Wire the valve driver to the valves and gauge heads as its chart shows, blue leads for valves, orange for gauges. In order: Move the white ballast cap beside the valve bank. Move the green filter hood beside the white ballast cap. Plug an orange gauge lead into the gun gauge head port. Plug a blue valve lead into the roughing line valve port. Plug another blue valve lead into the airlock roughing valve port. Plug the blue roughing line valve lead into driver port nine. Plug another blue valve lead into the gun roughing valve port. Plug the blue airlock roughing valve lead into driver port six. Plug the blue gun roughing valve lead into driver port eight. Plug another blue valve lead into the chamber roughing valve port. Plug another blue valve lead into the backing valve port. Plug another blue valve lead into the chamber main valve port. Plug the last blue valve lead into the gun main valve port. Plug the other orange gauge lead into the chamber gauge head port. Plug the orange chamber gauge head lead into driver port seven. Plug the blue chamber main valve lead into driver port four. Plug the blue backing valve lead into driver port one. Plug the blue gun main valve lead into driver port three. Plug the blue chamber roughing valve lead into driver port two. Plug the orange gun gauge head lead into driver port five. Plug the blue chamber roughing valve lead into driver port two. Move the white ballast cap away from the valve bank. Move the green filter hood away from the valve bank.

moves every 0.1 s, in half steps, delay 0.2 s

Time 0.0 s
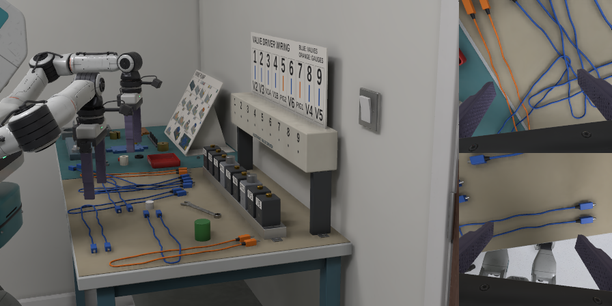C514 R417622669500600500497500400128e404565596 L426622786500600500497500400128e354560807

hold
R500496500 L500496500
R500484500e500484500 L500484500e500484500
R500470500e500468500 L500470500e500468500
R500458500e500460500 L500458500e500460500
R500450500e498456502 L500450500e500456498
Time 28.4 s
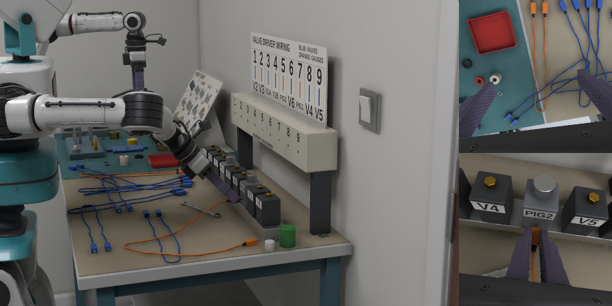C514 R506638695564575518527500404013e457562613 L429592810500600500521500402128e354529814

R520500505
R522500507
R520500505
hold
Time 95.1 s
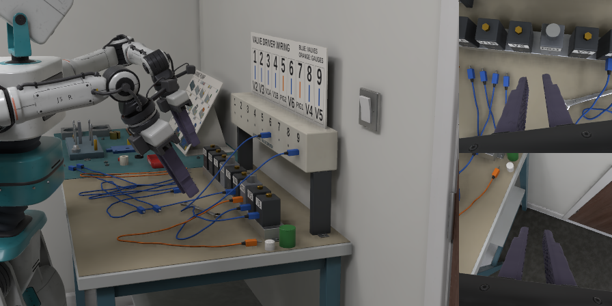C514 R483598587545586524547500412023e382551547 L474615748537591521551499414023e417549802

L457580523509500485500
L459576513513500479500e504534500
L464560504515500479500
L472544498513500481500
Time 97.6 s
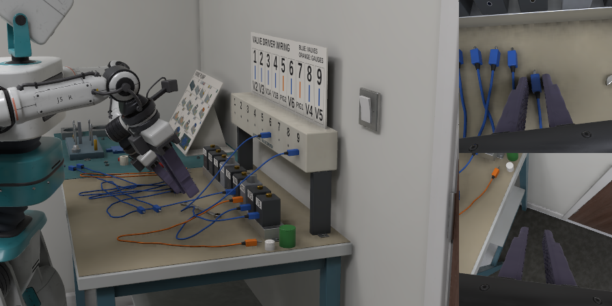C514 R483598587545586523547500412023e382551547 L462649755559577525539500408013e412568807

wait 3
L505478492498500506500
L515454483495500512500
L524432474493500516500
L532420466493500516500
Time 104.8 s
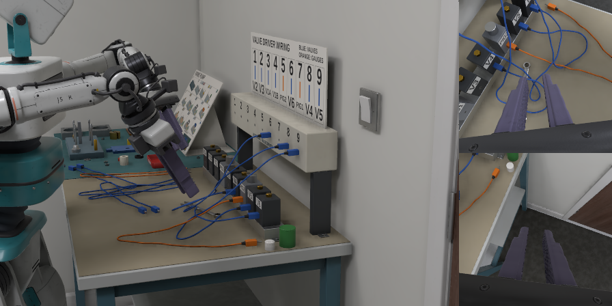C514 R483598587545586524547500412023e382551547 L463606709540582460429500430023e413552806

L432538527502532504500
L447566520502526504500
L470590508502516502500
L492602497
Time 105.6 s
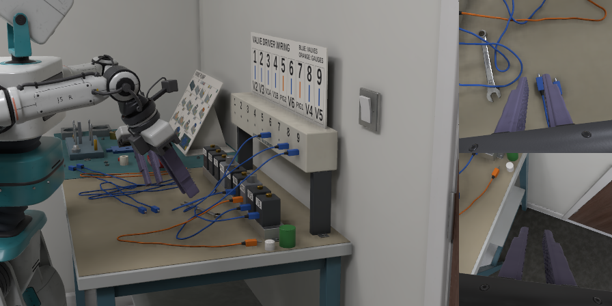C514 R483598587545586523547500412023e382551547 L450638713528584453414500448023e402566813

L502516500
L502504500
hold
hold
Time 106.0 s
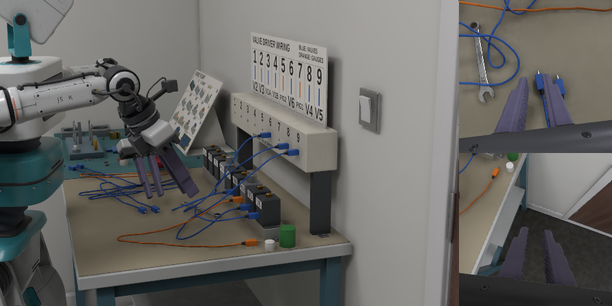C514 R483598587545586523547500412023e382551547 L450641713529584453415500448023e403566812

L499518492502498502500
L499536486502496502500
L499536488500496500500
L500528494
L500516500500498500500
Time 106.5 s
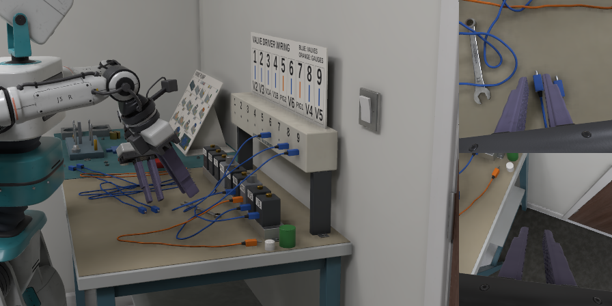C514 R483598587545586523547500412023e382551547 L450646711529584455416500446023e407569810

L502506502
L502502500
hold
hold
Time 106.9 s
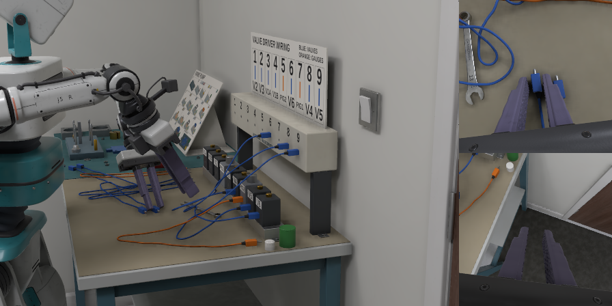C514 R483598587545586523547500412023e382551547 L450649711529584455416500445023e408570810

L500500500500500500477
hold
hold
hold
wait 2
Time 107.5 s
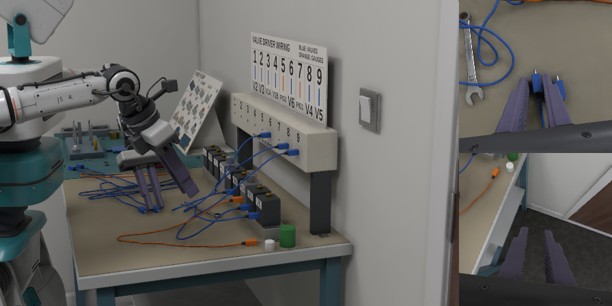C514 R483598587545586523547500412023e382551547 L450649711529584455416500445013e408570810

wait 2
L500494502500492500500
L502486502500484500500
L502480502500474500500
L502476502502468502500
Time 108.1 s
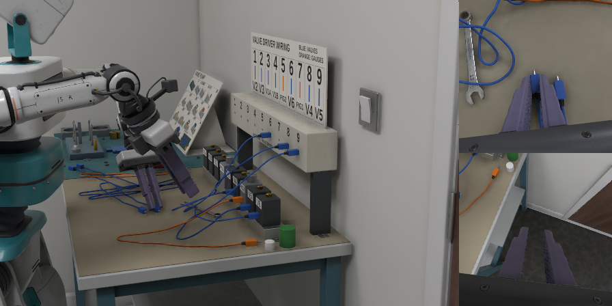C514 R483598587545586523547500412023e382551547 L450648711531584456419500442013e408570810

L504474504502466500500
L508472505500464500500
L514476507500464500500
L523482511500466500500
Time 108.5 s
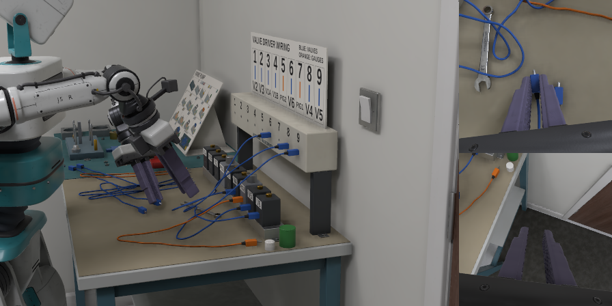C514 R483598587545586523547500412023e382551547 L451642712542585467438500421013e411572807

L537490516500466500500
L549494519500464500500e531496478
L553496521500464502500
L558498522502466502500
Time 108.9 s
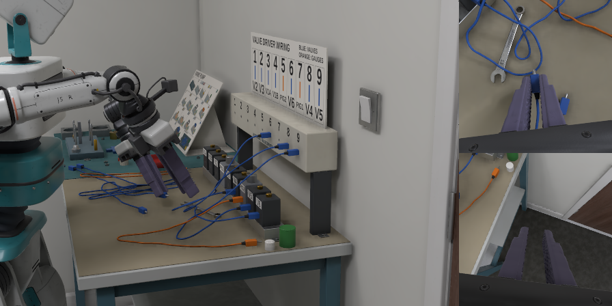C514 R483598587545586523547500412023e382551547 L459639715549585479462500408013e417572803

L558498524502466500500
L558498524500464500500
L558498522500464500500
L556498522500466500500
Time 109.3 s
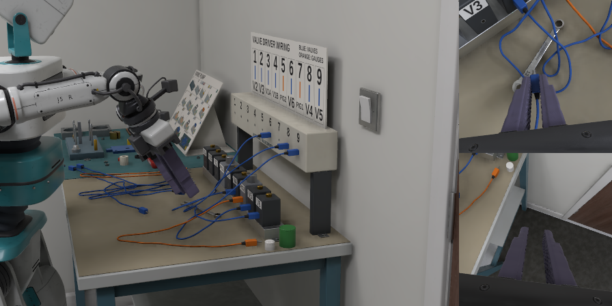C514 R483598587545586523547500412023e382551547 L470638720551585492485500401013e423572798

L556498522500466500500e526498472
L556496522500466500500e526494472
L556496522500470500500e524498470
L551498519500476500500e519502477
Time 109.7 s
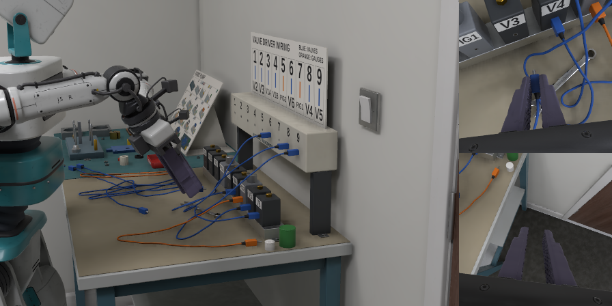C514 R483598587545586523547500412023e382551547 L485638725551586508515500401013e429572791

L539500515500486498500e511500485
L525500510500494498500
L512498503
L504498500
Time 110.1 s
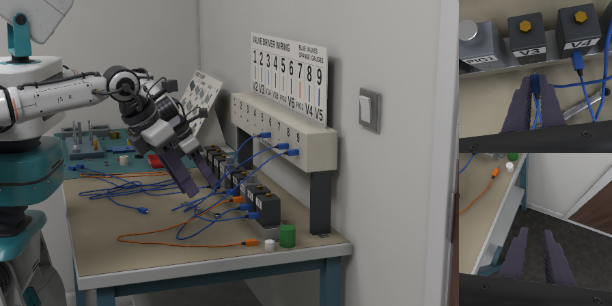C514 R483598587545586523547500412023e382551547 L493638728549586514527500404013e432572788

hold
hold
L502502502
L506502502
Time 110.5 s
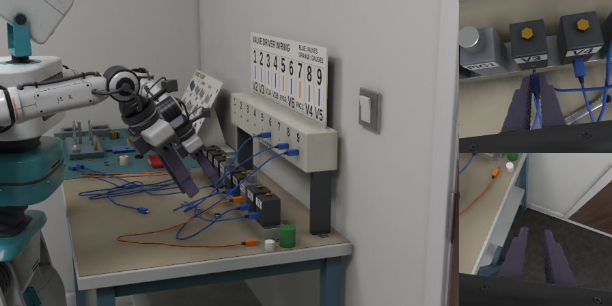C514 R483598587545586523547500412023e382551547 L494638728550586514528500404013e432572788

L508502503
L510502503
L510502503
L512500503
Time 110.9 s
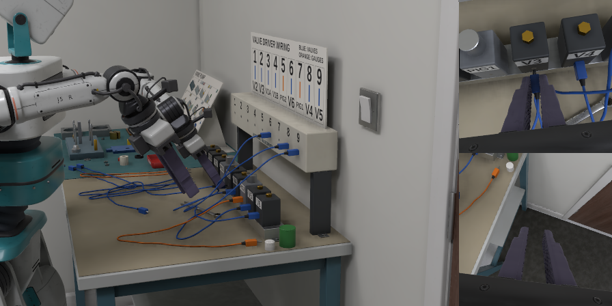C514 R483598587545586523547500412023e382551547 L496638729550586514528500404013e432572788

L516500505502500498500
L520500507
L523502509
L529502510500500496500
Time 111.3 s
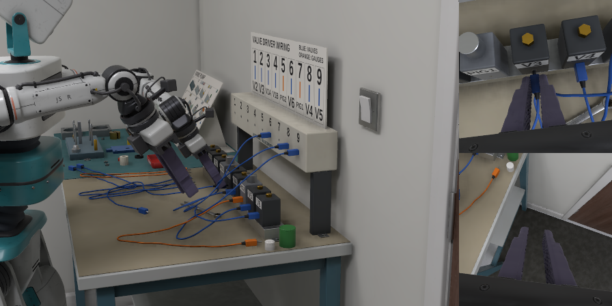C514 R482598587545586523547500412023e382551547 L496638729548586515527501404013e432572787

L525504508
hold
hold
hold
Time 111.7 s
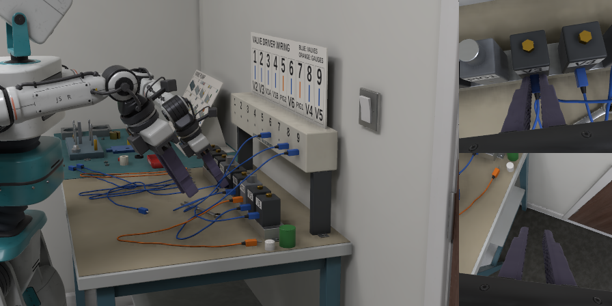C514 R482598587545586523547500412023e382551547 L498638729549586514527500404013e433572787

hold
L506504504
L498504502500500496510
L498502500500500498500
L498502500
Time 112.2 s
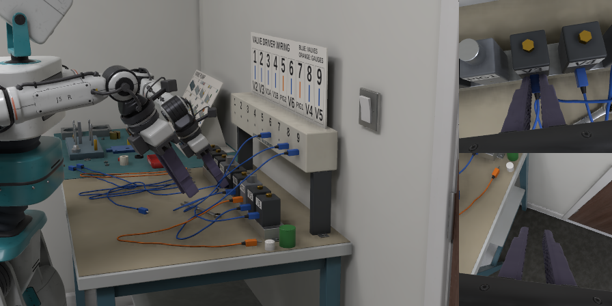C514 R483598587545586523547500412023e382551547 L498638729550585514527500404013e432572788

hold
L498498500
L488480497
L478458493
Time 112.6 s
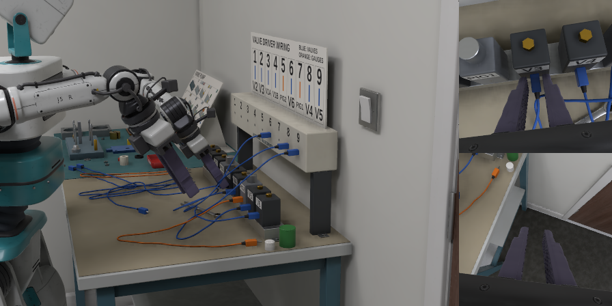C514 R483598587545586523547500412023e382551547 L497637729550585514527500404023e432572788

L476432494e500464504
L476414502
L470428532502494498500
L462456569502488496500
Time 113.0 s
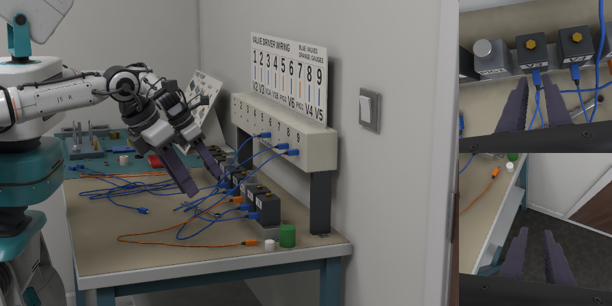C514 R483598587545586524547500412023e382551547 L492622730551585514528500404023e431566790

L458478587502486496500
L454490593504486496500
L454496593504486494500e426496559
L454496593504484494500e419494555
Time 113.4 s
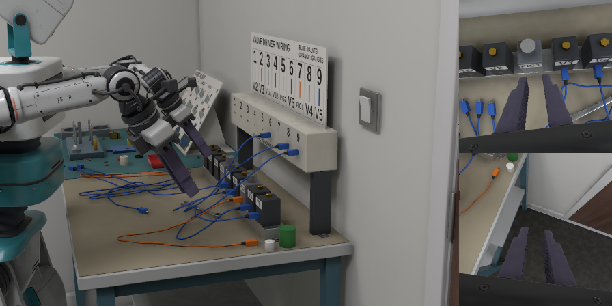C514 R483598587545586524547500412023e382551547 L484617747552583520536500407023e419564802

L454496593504484496500
L454496593504486496500
L454496593504486496500
L452498593504484496500
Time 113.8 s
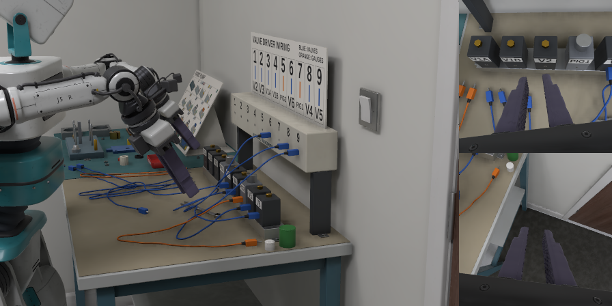C514 R483598587544586524547500412023e382551547 L474616768553580528546500411023e400563814

L456508591504484496500
L461526583504488496500
L478558558502492498500
L496584530502496498500
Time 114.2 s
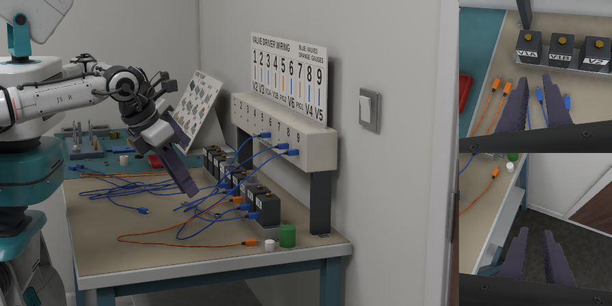C514 R483598587545586524547500412023e382551547 L464618788553577535556500417023e378564820

L505586516
L505572508
L504550502
L502530500
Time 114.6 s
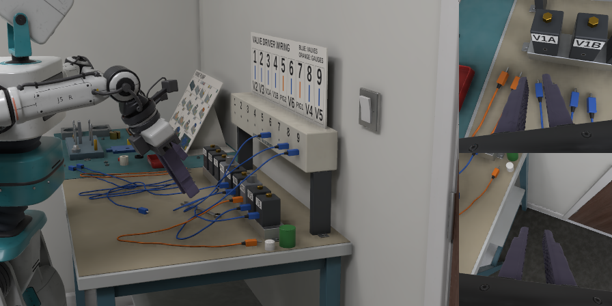C514 R483598587545586523547500412023e382551547 L464638793553576537557500418023e377565820

L502512500
L500504500
hold
hold
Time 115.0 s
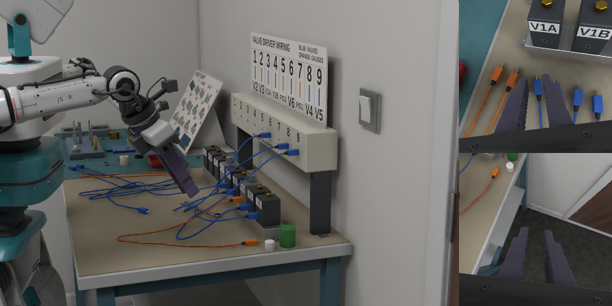C514 R483598587545586523547500412023e382551547 L465640793553576537557500418023e379566819

L502518502
L504536504498502502500
L502538502
L500528500500502500500
L500516500
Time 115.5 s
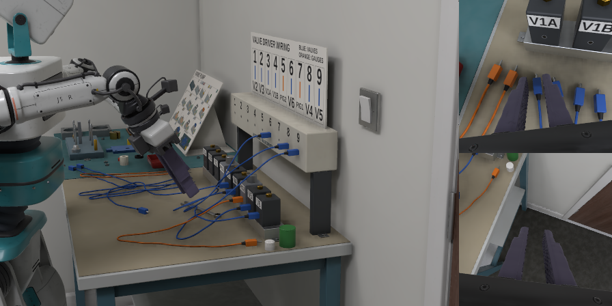C514 R483598587545586523547500412023e382551547 L465646793553577536556500417023e380567819

L500508500
hold
hold
L500498500500500500477
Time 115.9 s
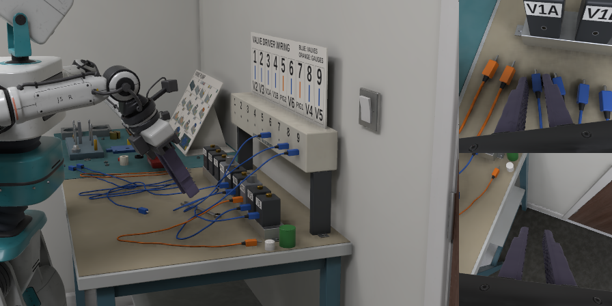C514 R483598587545586523547500412023e382551547 L465649793553577536556500417023e381568819

hold
hold
hold
hold
hold
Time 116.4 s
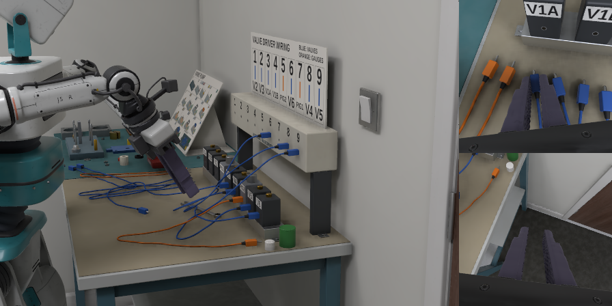C514 R483598587545586523547500412023e382551547 L465648793553577536556500417013e381568819

L500476500500504500500
L502448496500510500500
L509426481500516498500
L520418463502520498500
L534444438502520500500
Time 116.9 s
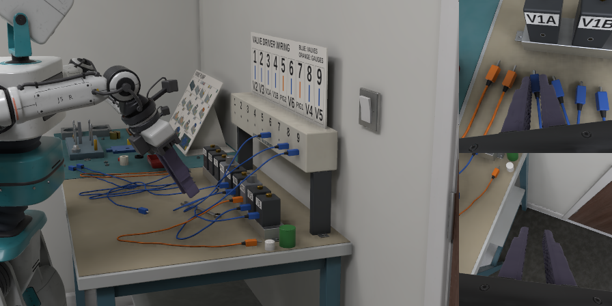C514 R483598587545586523547500412023e382551547 L466638792556576532550500413013e376565820

L546478413500520500500
L552496402500520498500e593510484
L550504404500518498500
L549516427500516498500
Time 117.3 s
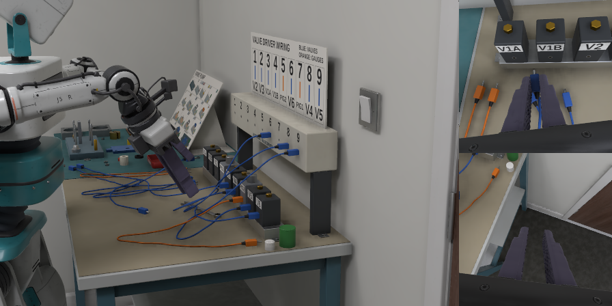C514 R483598587545586523547500412023e382551547 L473631777560576524537500407013e389567817

L543532449500512498500
L530530476
L516522495
L506512502
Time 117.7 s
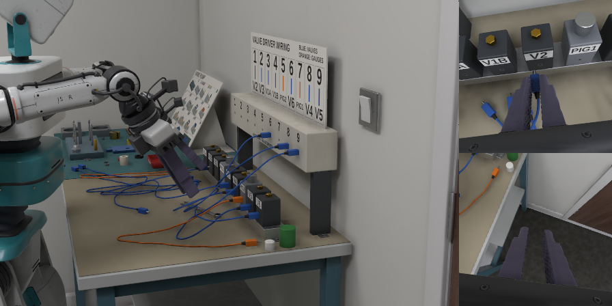C514 R483598587544586523547500412023e382550547 L484636762563575518528500404013e403570812

hold
hold
hold
L500500502500500504500
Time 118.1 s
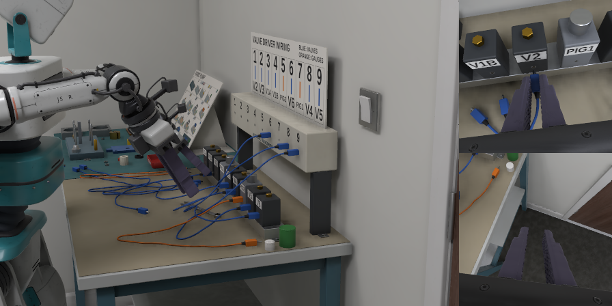C514 R483598587545586523547500412023e382550547 L485637762563575518528500404013e403571812

L504500504497500510500
L508500503497500512500
L508500501498500506500
L510500501
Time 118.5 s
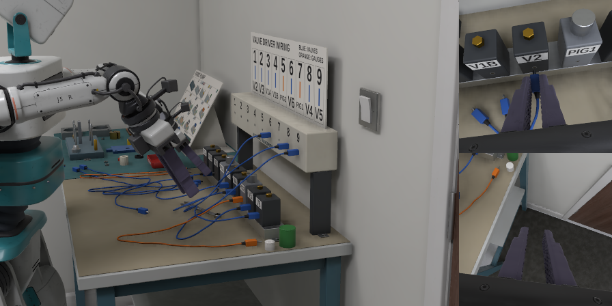C514 R483598587545586523547500412023e382551547 L486637763559579517527500404013e404570812

L510500503
L514500505
L516500507
L521500509
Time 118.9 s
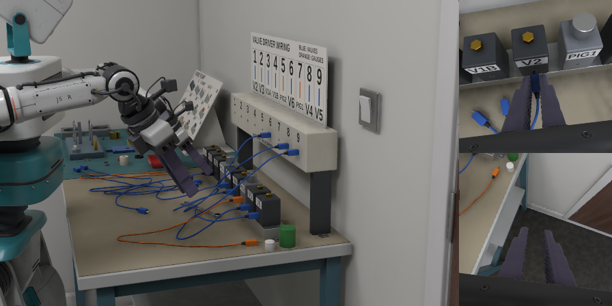C514 R482598587545586523547500412023e382550547 L486637763558580517527500404013e405570811

L527500510
L529502510
L529502510
hold
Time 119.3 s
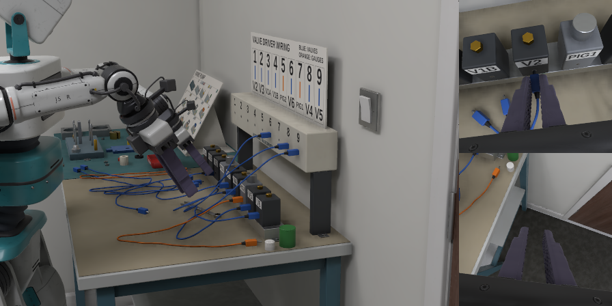C514 R482598587545586524547500412023e382550547 L488637763557580517527500404013e405569811

hold
hold
L506502504
L500502502500500498510
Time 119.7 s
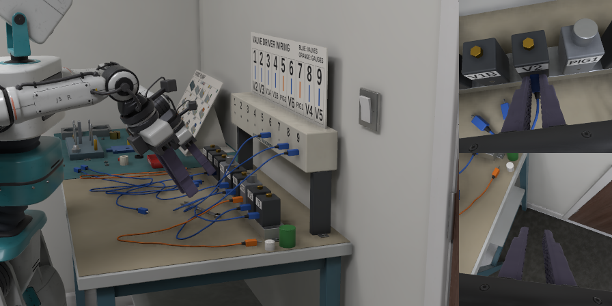C514 R482598587545586524547500412023e382551547 L488637763558580517527500404013e405570811

L498502500500500498507
hold
hold
hold
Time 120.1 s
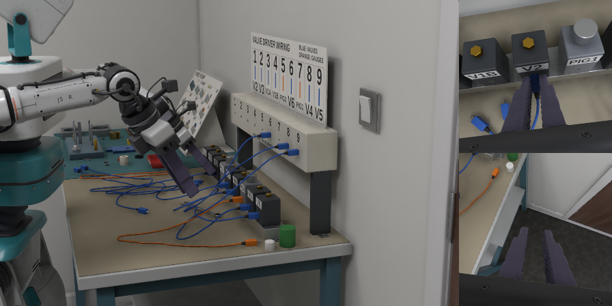C514 R483598587545586523547500412023e382551547 L488637763559579517527500404013e405570811

hold
hold
hold
L498496500
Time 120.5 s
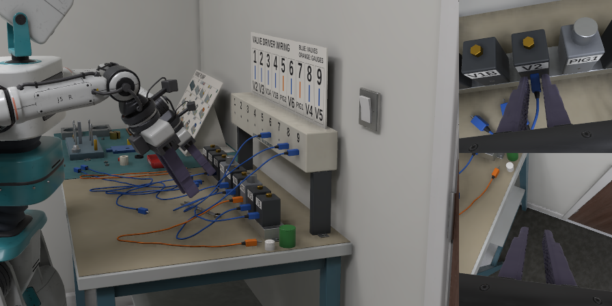C514 R483598587545586523547500412023e382550547 L488638763559579517527500404020e405570811

L490484499
L480470497500498500500
L460466509500494498500
L446472526502488498500
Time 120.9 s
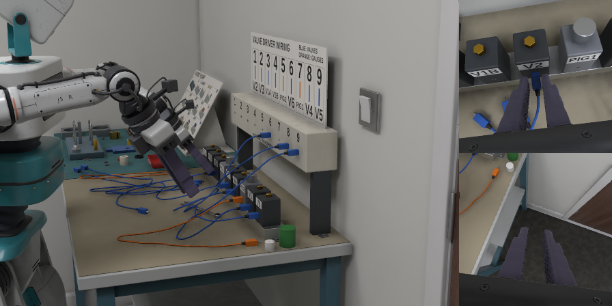C514 R483598587545586523547500412023e382550547 L485633763559579517528500404020e403569812

L445494542502484496500
L451518549502482496500
L469538542502486496500
L490544529502492498500
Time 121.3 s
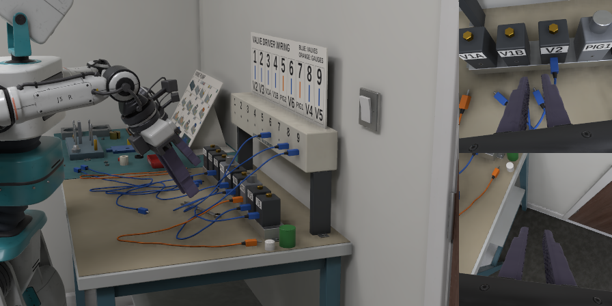C514 R483598587545586524547500412023e382551547 L473633772559577525540500408020e393568816

L501536516
L504522506
L504510500
hold
